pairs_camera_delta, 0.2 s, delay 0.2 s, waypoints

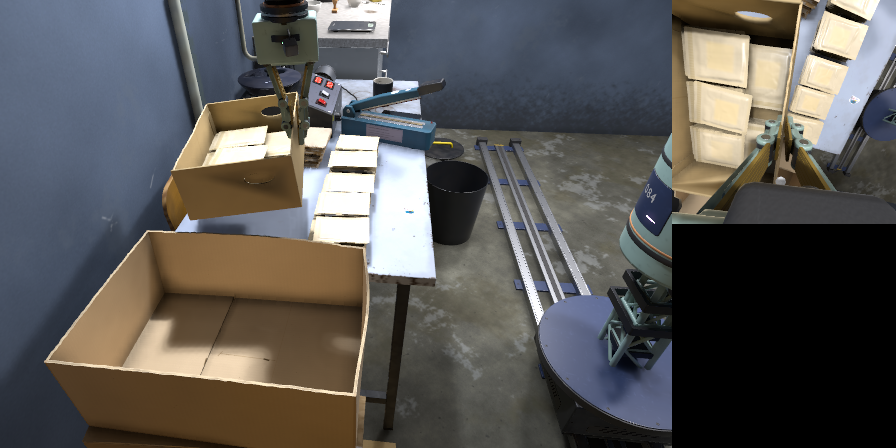R -87 -202 952, 4 80 60, 100 -5 1, 4. Base. Camera 1409, -2 -80 -61

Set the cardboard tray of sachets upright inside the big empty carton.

position x=+1 y=+0 z=-20 rotation rx=-0.2 ry=-7.5 rz=-4.1 grip=-4 | base forward=+0 left=+0 turn_left=+0.0
